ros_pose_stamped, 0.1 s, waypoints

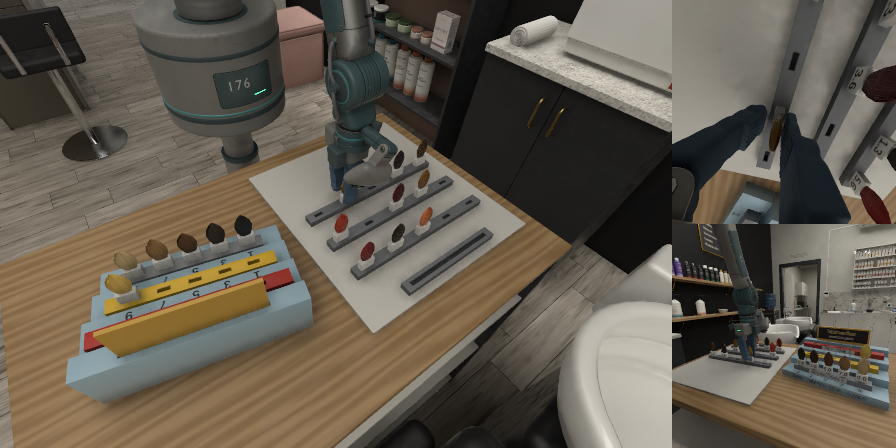R 560 23 46, 0 0 -100, 100 -3 0, 23. Base. Camera 954 -311 551, -52 40 -76, 59 80 2
pose: {position: {x: 0.5605, y: 0.0233, z: 0.0464}, orientation: {x: -0.717, y: -0.697, z: 0.002, w: 0.001}}
gripper: {position: 0.0230}
base: {forward: 0.0000, left: 0.0000, turn_left: 0.000}

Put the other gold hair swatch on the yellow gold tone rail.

pose: {position: {x: 0.5584, y: 0.0228, z: 0.0345}, orientation: {x: -0.717, y: -0.697, z: -0.001, w: 0.000}}
base: {forward: 0.0003, left: -0.0008, turn_left: 0.000}
